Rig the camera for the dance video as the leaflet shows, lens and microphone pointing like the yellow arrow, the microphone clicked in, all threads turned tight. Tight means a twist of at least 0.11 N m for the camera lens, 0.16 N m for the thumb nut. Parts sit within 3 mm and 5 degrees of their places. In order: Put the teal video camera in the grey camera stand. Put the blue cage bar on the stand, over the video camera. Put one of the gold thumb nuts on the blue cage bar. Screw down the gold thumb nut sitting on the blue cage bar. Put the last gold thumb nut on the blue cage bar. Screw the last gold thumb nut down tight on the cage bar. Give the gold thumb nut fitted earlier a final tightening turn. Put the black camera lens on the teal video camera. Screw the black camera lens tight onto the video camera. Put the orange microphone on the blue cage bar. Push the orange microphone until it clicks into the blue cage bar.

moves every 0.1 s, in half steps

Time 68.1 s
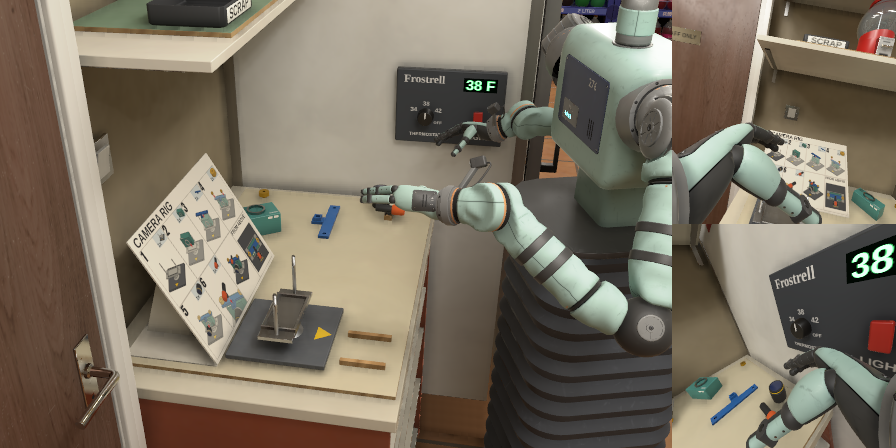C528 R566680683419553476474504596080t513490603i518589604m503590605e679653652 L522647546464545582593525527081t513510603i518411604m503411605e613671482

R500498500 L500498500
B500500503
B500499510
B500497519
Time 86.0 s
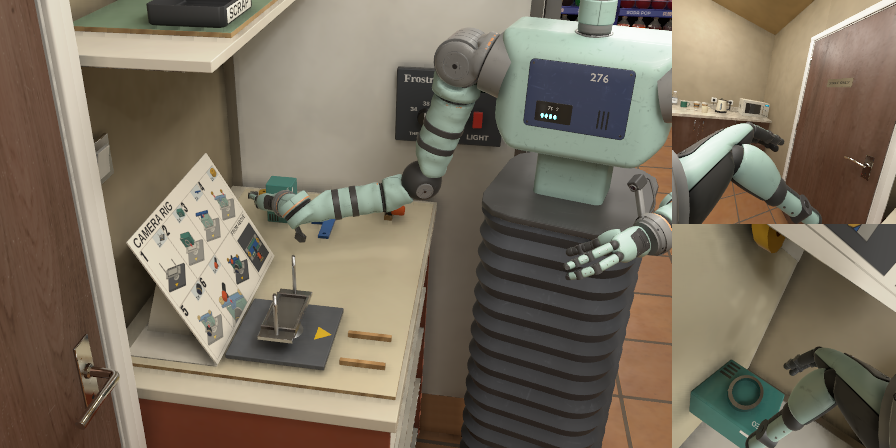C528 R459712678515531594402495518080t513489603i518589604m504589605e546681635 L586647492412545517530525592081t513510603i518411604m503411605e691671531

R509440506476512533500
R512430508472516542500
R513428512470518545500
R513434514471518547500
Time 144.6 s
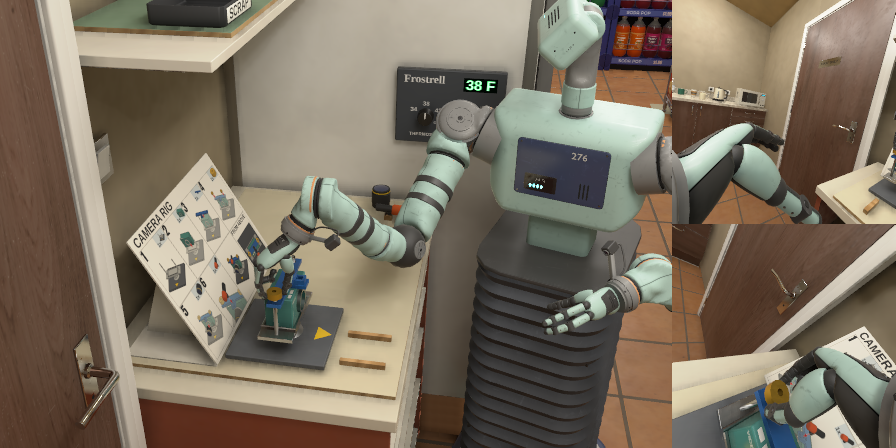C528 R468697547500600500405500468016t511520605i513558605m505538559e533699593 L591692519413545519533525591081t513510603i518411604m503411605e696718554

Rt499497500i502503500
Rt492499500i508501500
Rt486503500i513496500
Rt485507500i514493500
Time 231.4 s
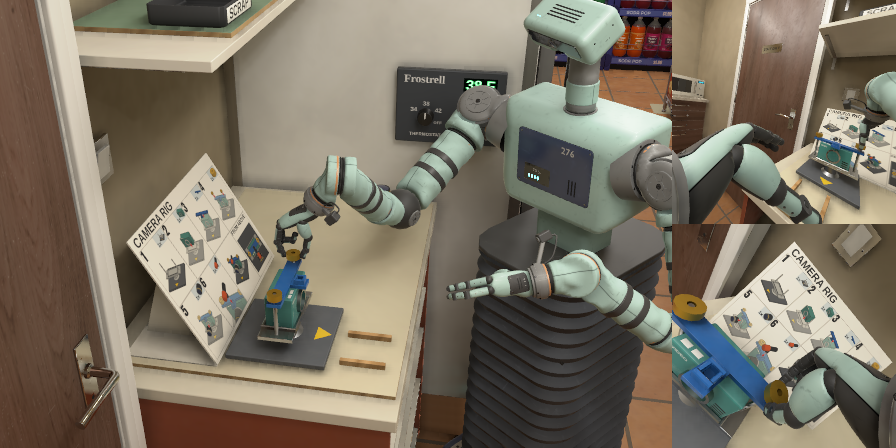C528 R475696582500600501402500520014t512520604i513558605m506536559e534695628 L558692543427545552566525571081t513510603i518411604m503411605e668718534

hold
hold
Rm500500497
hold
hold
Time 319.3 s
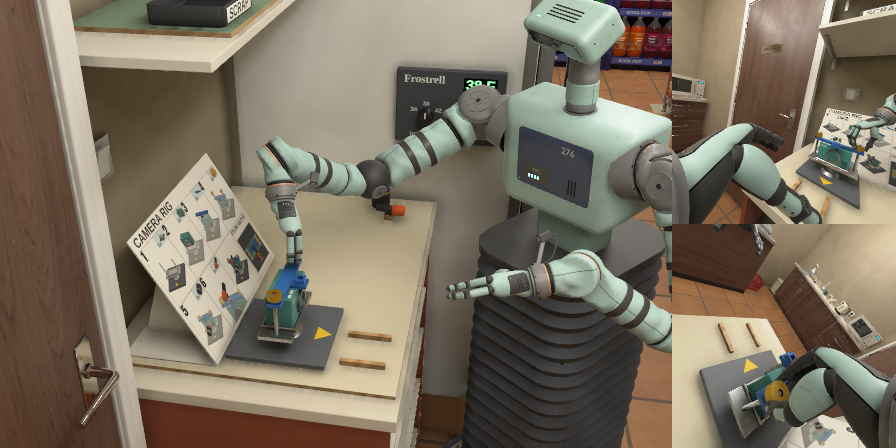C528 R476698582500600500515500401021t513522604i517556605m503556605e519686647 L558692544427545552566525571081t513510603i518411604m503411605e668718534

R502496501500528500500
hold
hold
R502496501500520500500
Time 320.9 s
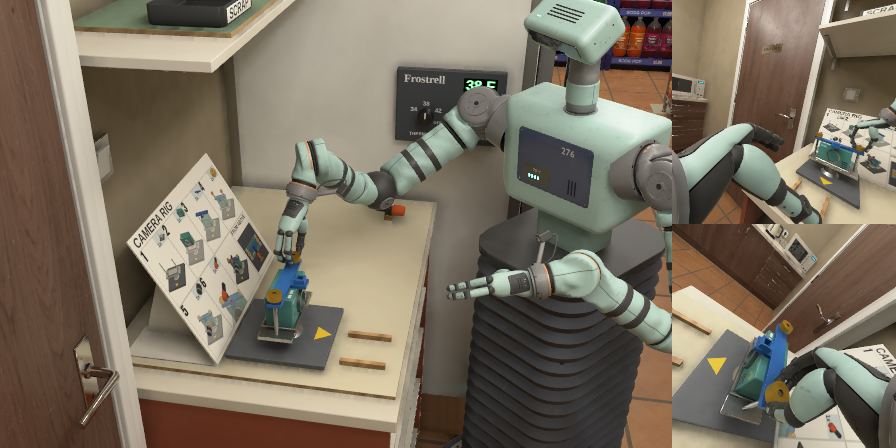C528 R476698582501600500442500418021t511522604i518556605m503556605e523695651 L558692543427545552566525571081t513510603i518411604m503411605e668718534

R501496503499528502500t503519494i499488496m501493497
Rt503518495i499489497m500493498
Rt504520493i499488496
Rt504522493i498487496m500492497
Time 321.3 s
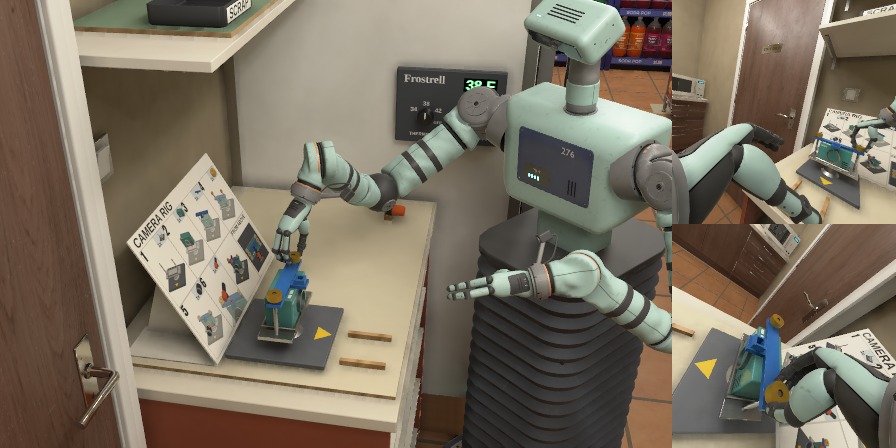C528 R476698582500600499433500426022t511522604i519556605m504556605e523695651 L558692543427545552566525571081t513510603i518411604m503411605e668718534

R501496503500504500500t505526490i498484494m500490496
R501496503500522500500
R501496503500540500500
R501496503500548500500
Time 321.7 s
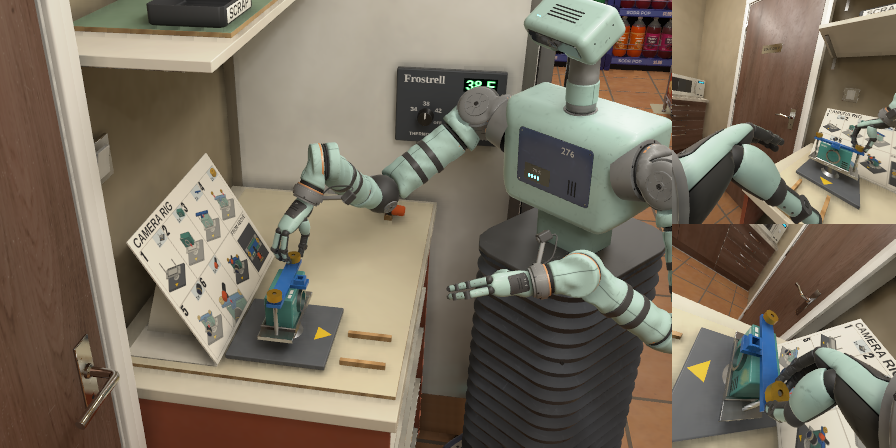C528 R476698582500600499422500438021t512522604i518556605m503556605e524696649 L558692543427545552566525571081t513510603i518411604m503411605e668718534

R501496503500546500500
R503496504500528500500
hold
hold
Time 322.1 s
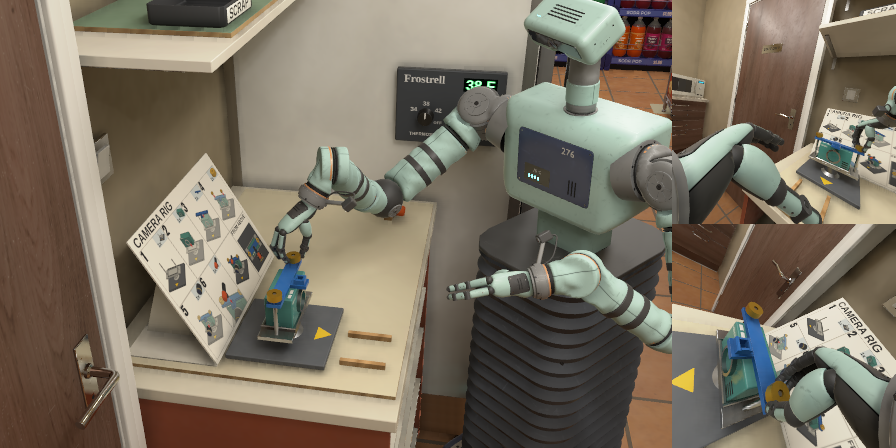C528 R476698582500600499410500456021t512523604i518556605m503556605e526697646 L558692543427545552566525571081t513510603i518411604m503411605e668718534

hold
R501496503500522500500
R501496503500542500500
R503496504500548500500
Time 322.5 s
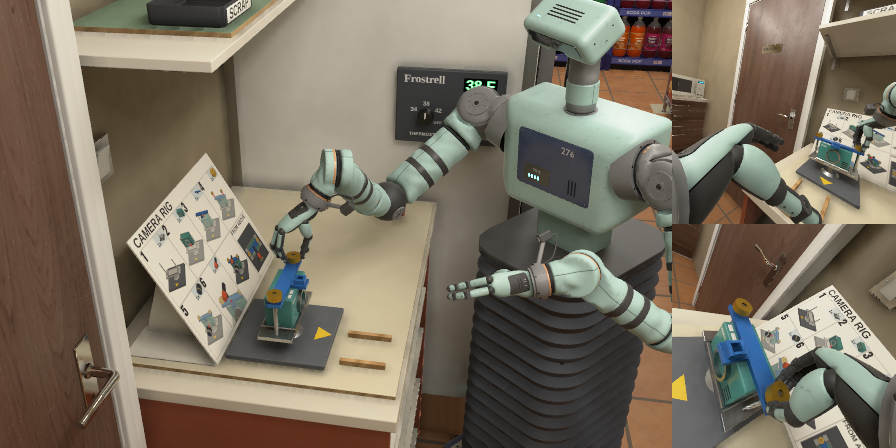C528 R476698582500600499403500475021t512523604i518556605m503556605e528697642 L558692543427545552566525571081t513510603i518411604m503411605e668718534

R503496504501546498500
R503496504502528501500
R502496505502510501500
Rt508525491
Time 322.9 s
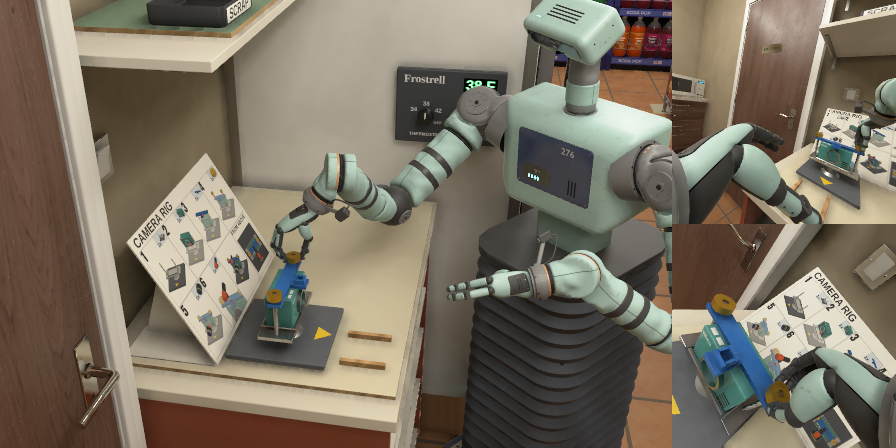C528 R475698582500600500400500493021t510523604i518556605m503557605e530697636 L558692543427544552566525571081t513510603i518411604m503411605e668718534

hold
R502496505500504500500
R502496505500522500500
R502496505500540500500
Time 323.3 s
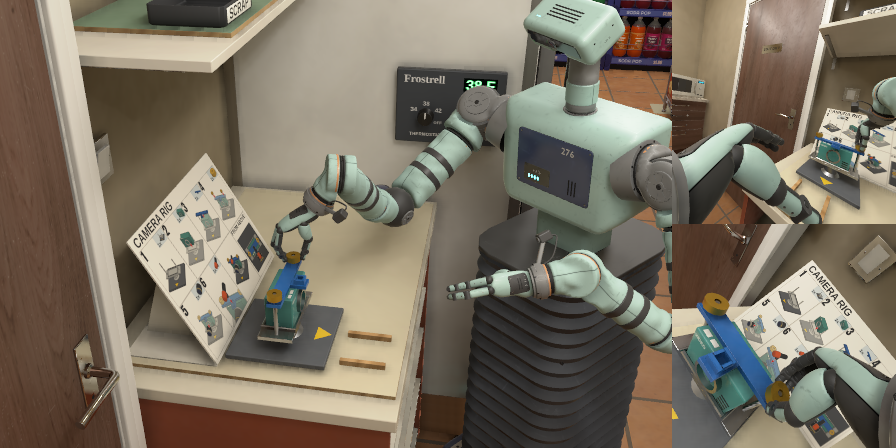C528 R475698582500600499400500504021t511522604i518556605m503557605e531697634 L558692543427545552566525571081t513510603i518411604m503411605e669718534

R503496504500548500500
R503496504500546500500
R505496504500528500500
hold
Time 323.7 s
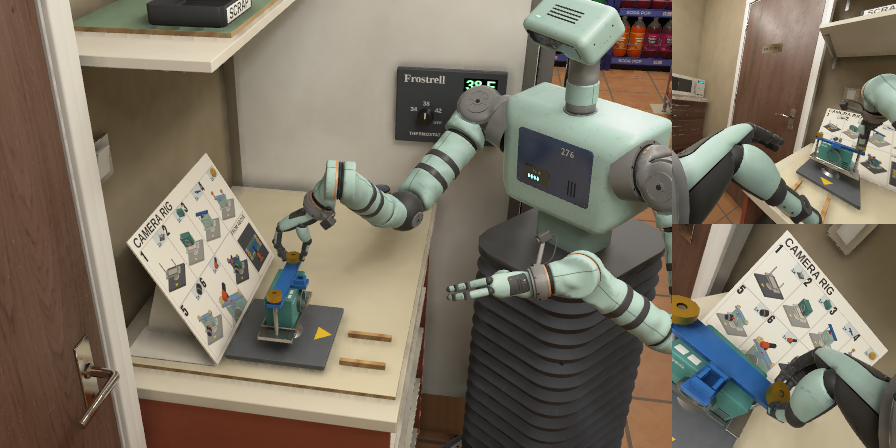C528 R475698582500600499404500529021t509523604i519556605m503557605e536695626 L558692543427544552566525571081t513510603i518411604m503411605e668718534

R504496506t510525491m501488496
R504496506500502500500
hold
R503496504500504500500
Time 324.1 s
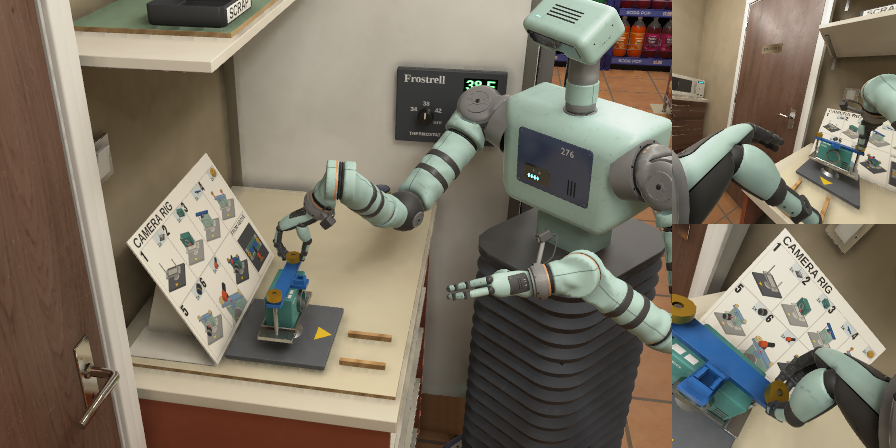C528 R476698582500600500405500530020t511523604i518557605m503555605e536695626 L558692544427545552566525571081t513510603i518411604m503411605e669718534

R504496502500516500500
R502496501501528498500t509525490i499482494m500492496
R502496501501534498500
R503496499500532500500
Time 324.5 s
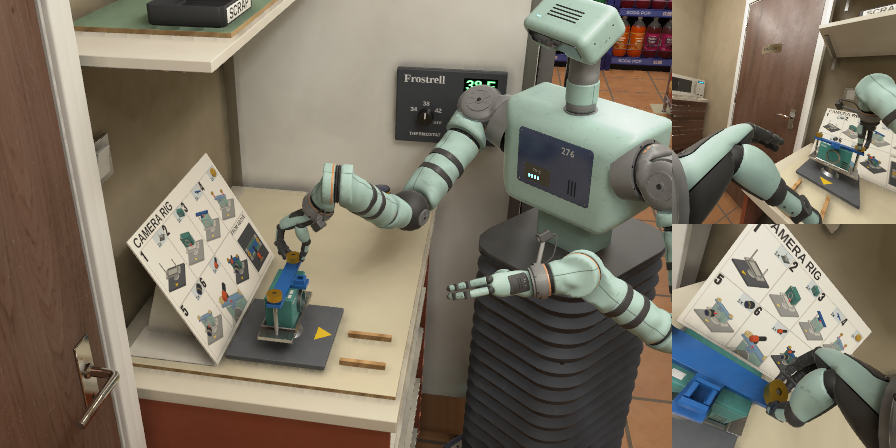C528 R476698582501600500413501549019t510523604i519556605m503554604e538692621 L558692543427545552566525571081t513510603i518411604m503411605e668718534

R503496499500520500500
R502496501500508500500
Rt513525490
hold
Rt511519494i498487496m501494498
Rt504507499i499495499m500498499
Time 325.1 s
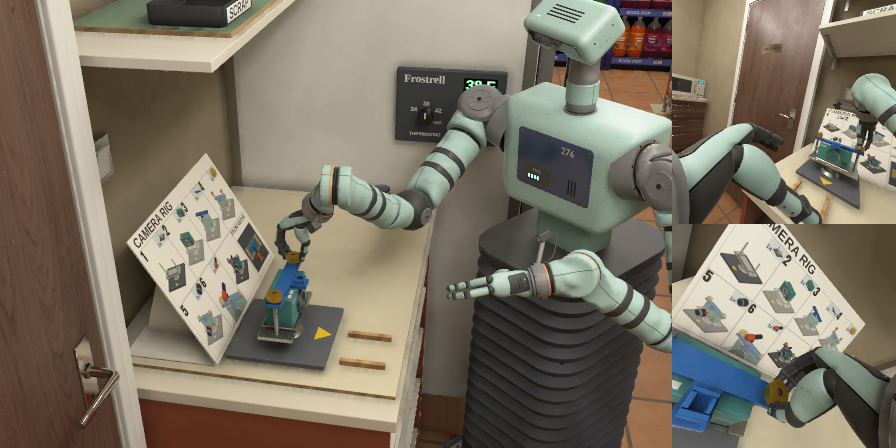C528 R476698582500600500416500554019t509523604i519556605m503555604e539690618 L558692544427545552566525571081t513510603i518411604m503411605e668718534

Rt500499500i500501500m500501500
Rt500499500i500501500
R502492501t501498500i500502500m500502500
R502480501t501498500i500502500m500502500
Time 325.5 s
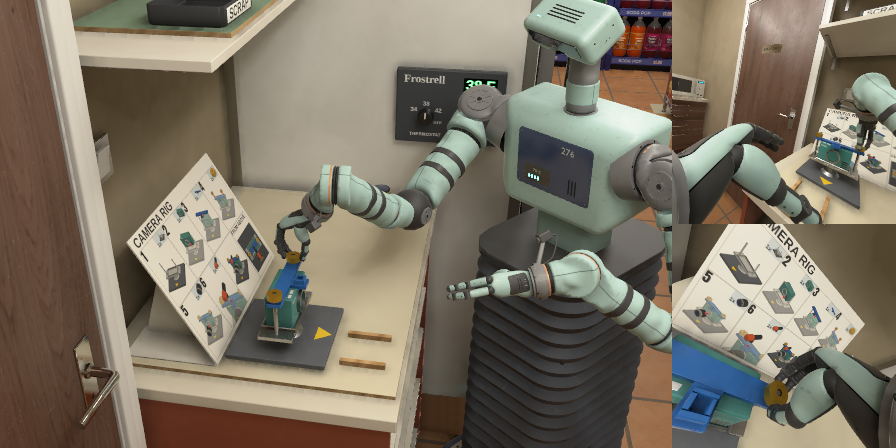C528 R476697582501600500416500554024t508521604i519559605m503557605e539690618 L558692543427545552566525571081t513510603i518411604m503411605e668718534

R503468504t501493500i500506500m500506500
R503460504t502490500i499509500m500510500
R501460503t503492500i499507500m500508500
R502468501i499503500e492482494
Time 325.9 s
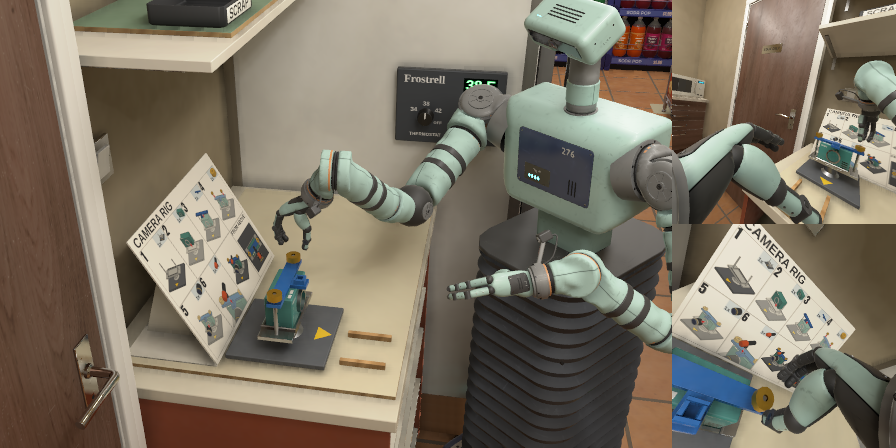C528 R476689582501600500416501554041t511513604i519567605m503566605e539686615 L558692543427544552566525571081t513510603i518411604m503411605e668718534

R501480503t502499500
R501488503m500500501
R501494503
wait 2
R501492503 L501492503
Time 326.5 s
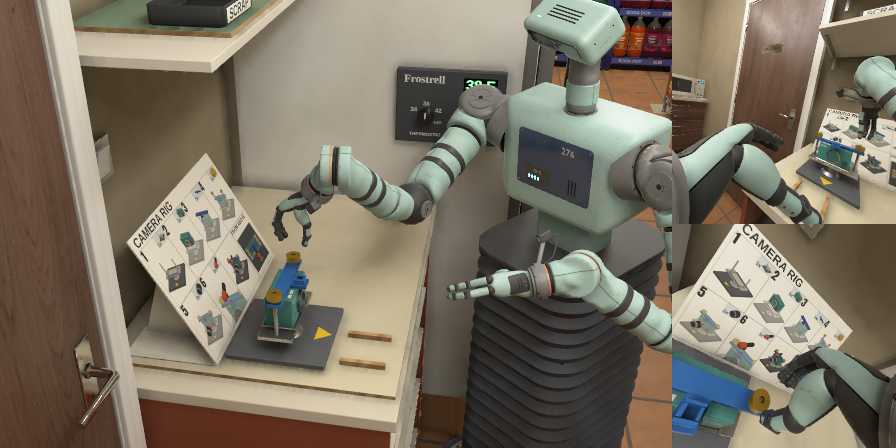C528 R476688582500600500416500554042t512512604i518566605m503566606e538685615 L558692543427544552566525571081t513510603i518411604m503411605e668718534

R503480504e517478488 L501480503e500482500
R503464504499500502500e531458481 L501466503e503464504
R503450504e530440483 L503452504e503452504
R503444504e526434483 L505446504e498450499
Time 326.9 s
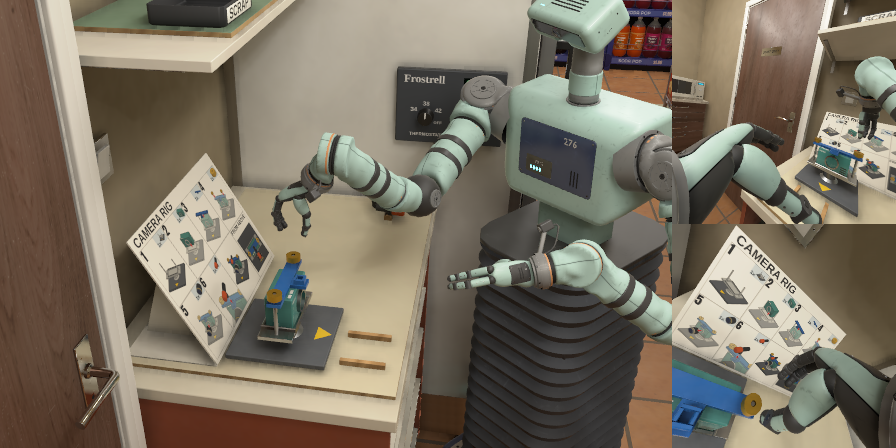C528 R476680582500600499416500554042t512512604i518566605m503566606e544676611 L558685544427544552566525571081t513510603i518411604m503411605e668711534

R501446503e520434485 L501446503e497452496
R499456502e515442492 L499454502e498454499
R499460502e513446495 L497458501e502456501
R501458503e512446497 L499458502e502456501
